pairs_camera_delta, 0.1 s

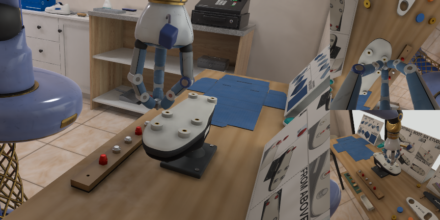R -11 -19 496, -9 92 38, -89 -25 39, 12, tips 0 -13 146, 12 7 147, -13 7 146. Base. Camera 356, 8 -92 -38

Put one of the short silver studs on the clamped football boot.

position x=+1 y=+15 z=+8 rotation rx=+0.1 ry=+0.0 rz=+0.0 grip=-12 thumb thumb_x=+0 thumb_y=+5 thumb_z=-2 index index_x=-7 index_y=-3 index_z=-3 middle middle_x=+7 middle_y=-4 middle_z=-3 | base forward=+0 left=+0 turn_left=+0.0
